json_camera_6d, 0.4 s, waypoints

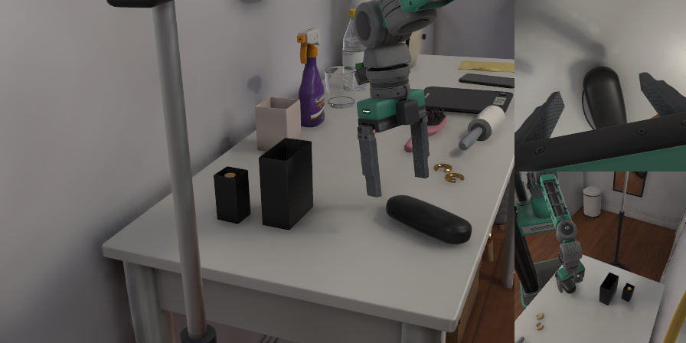R 237 13 1161, 14 96 26, 80 -26 53, 104. Camera 547, -5 -92 -39
{"arm": {"position": [0.237, 0.013, 1.161], "rotation": [-0.579, -0.132, 0.805, 0.803, -0.264, 0.534], "gripper": 0.104}}

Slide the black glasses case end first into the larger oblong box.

{"arm": {"position": [0.238, 0.016, 1.162], "rotation": [-0.574, -0.131, 0.809, 0.806, -0.267, 0.528], "gripper": 0.098}}
